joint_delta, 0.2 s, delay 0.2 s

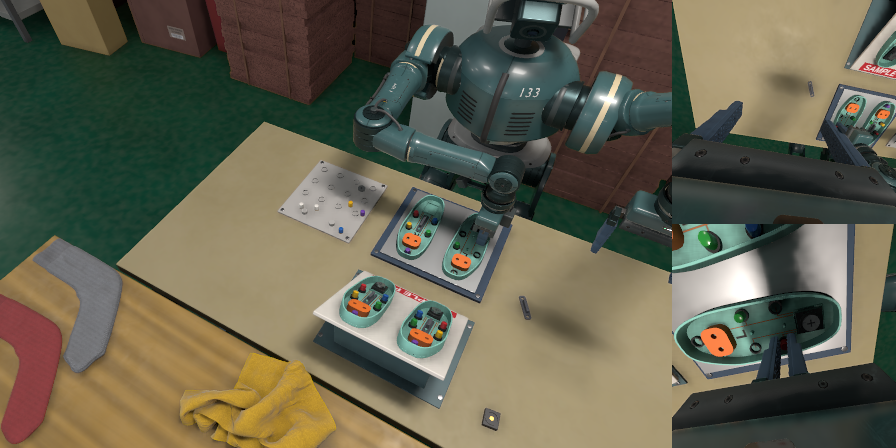R joints 91 -1 -90 95 -89 90 4, 350 96 33, 0 1 -100, -100 -2 0, 11. L joints -31 139 39 78 130 -96 19, 471 342 270, -1 -1 -100, 0 -100 1, 110. Torso joints 262. Base. Camera 1094 148 897, -54 -33 -77, -52 86 -1

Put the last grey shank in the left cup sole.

R511502512504510509502514 L501501500500500499500500 B500500500
